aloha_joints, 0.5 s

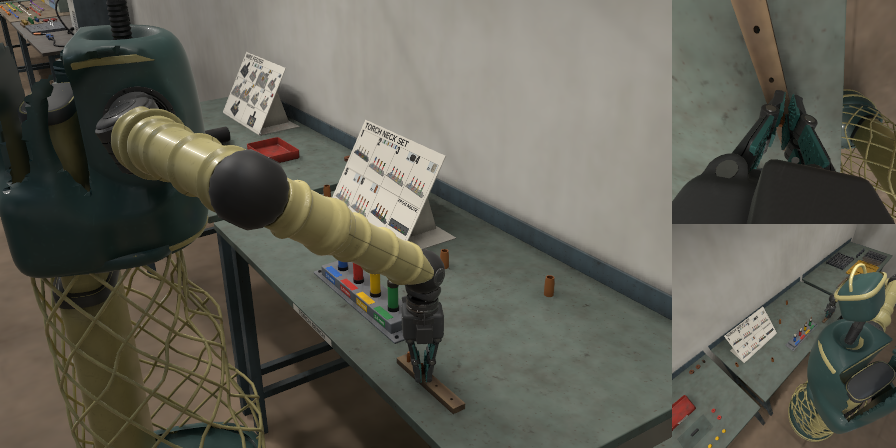R joints 112 69 32 110 84 53 -41, 593 -493 34, 0 0 -100, -98 18 0, 8. Torso joints 814. Base. Camera 252 -1682 957, 13 89 -43, 98 -17 -5
[1.953, 1.200, 0.565, 1.913, 1.474, 0.919, -0.709, 0.07, 0.814, 0.000, 0.000, 0.000]

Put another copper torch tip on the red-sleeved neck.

[1.982, 1.225, 0.581, 1.933, 1.479, 0.964, -0.718, 0.00, 0.814, 0.000, 0.000, 0.000]
